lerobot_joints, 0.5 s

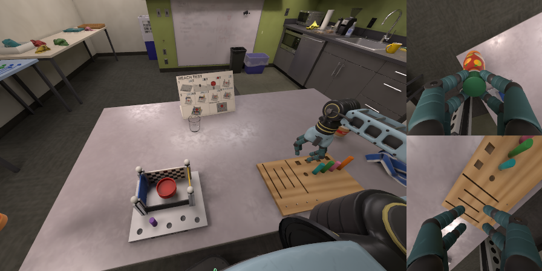R joints 100 113 -105 99 -94 85 -35, 285 -590 947, 0 1 -100, -92 -38 -1, 30, tips 18 -23 131, 19 23 131, -19 23 131, -19 -23 131. L joints 111 66 -92 72 -87 109 -36, 490 470 1146, 0 0 -100, 74 -67 0, 16, tips 19 16 130, 19 -16 130, -19 -13 130, -19 12 130. Torso joints 729. Base. Camera 127 -35 1432, 64 -31 -70, -43 -90 0
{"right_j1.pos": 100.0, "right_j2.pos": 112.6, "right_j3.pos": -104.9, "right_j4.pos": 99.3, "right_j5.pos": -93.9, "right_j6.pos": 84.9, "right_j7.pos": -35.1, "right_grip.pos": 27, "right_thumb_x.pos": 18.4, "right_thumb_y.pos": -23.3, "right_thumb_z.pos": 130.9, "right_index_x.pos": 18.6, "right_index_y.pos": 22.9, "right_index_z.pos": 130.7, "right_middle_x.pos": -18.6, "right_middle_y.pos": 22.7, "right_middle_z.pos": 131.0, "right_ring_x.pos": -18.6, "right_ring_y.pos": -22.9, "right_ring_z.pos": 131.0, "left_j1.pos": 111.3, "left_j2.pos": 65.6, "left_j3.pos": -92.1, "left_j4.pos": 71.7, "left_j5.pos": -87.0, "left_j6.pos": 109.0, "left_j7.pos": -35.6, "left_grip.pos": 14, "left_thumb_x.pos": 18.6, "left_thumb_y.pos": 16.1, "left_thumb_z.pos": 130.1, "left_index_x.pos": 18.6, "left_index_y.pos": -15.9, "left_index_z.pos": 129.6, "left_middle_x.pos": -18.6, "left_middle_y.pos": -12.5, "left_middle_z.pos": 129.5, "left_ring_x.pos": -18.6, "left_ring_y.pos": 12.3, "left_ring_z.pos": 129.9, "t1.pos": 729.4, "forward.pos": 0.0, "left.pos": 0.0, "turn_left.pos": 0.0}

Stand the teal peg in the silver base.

{"right_j1.pos": 100.4, "right_j2.pos": 108.8, "right_j3.pos": -113.4, "right_j4.pos": 72.1, "right_j5.pos": -89.0, "right_j6.pos": 76.0, "right_j7.pos": -51.0, "right_grip.pos": 27, "right_thumb_x.pos": 18.3, "right_thumb_y.pos": -23.3, "right_thumb_z.pos": 130.9, "right_index_x.pos": 18.6, "right_index_y.pos": 22.8, "right_index_z.pos": 130.8, "right_middle_x.pos": -18.6, "right_middle_y.pos": 22.2, "right_middle_z.pos": 130.7, "right_ring_x.pos": -18.6, "right_ring_y.pos": -22.6, "right_ring_z.pos": 130.7, "left_j1.pos": 111.4, "left_j2.pos": 65.6, "left_j3.pos": -92.0, "left_j4.pos": 71.7, "left_j5.pos": -87.0, "left_j6.pos": 109.2, "left_j7.pos": -35.6, "left_grip.pos": 0, "left_thumb_x.pos": 17.4, "left_thumb_y.pos": -8.8, "left_thumb_z.pos": 117.2, "left_index_x.pos": 25.6, "left_index_y.pos": 20.1, "left_index_z.pos": 105.1, "left_middle_x.pos": -10.6, "left_middle_y.pos": 15.5, "left_middle_z.pos": 112.5, "left_ring_x.pos": -10.6, "left_ring_y.pos": -16.7, "left_ring_z.pos": 112.8, "t1.pos": 729.6, "forward.pos": -0.1, "left.pos": 0.2, "turn_left.pos": 0.0}
